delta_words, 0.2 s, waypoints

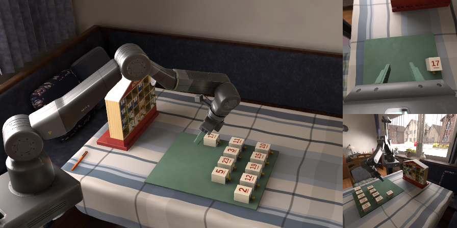R 65 999 1467, -44 88 19, 40 0 92, 53. Base. Camera 1134, -2 52 85, 100 5 0

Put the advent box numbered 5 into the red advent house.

R right 32 down 3 near 43 tipaway 0 B500500500
